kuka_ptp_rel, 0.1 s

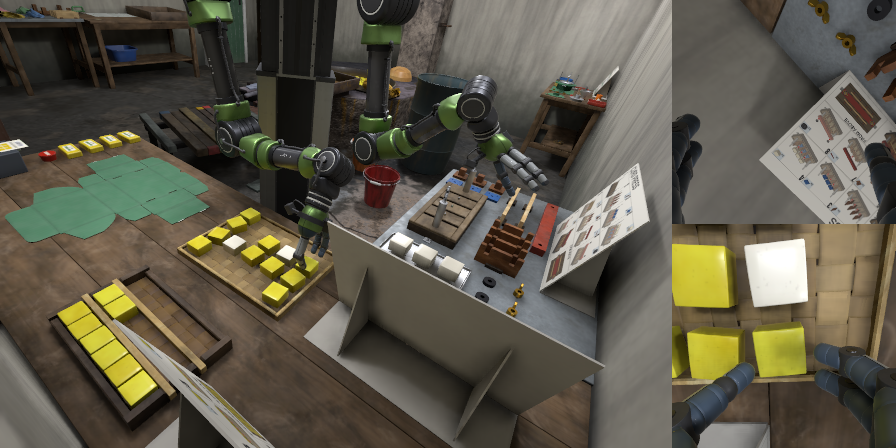R joints -47 9 94 -40 -94 -104, 437 63 62, 0 0 -100, -82 57 0, 47, tips 0 -32 145, 12 32 147, -12 32 147. L joints 36 1 134 -32 -110 -43, 416 548 287, 61 56 -56, -77 25 -59, 126, tips 0 75 145, 12 -74 147, -12 -74 147. Torso joints 650. Base. Camera 1061 21 622, -80 12 -58, 7 99 11

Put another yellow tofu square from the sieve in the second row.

R: PTP_REL {A1 -0.11, A2 -0.01, A3 -0.43, A4 -0.01, A5 0.28, A6 0.37}
R: GRIP(47.1)
